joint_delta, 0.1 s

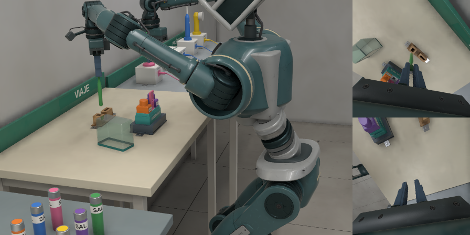R joints 138 32 -126 93 -51 84 138, 459 -179 183, -1 0 -100, 100 -4 -1, 19. L joints 122 11 -112 62 -56 93 78, 539 72 189, 0 0 -100, 55 -84 0, 10. Torso joints 292. Base. Camera -419 1525 617, 40 -86 -33, -91 -41 -3

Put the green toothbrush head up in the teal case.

R500500500501499499500500 L563531544600527531484499 B500500500
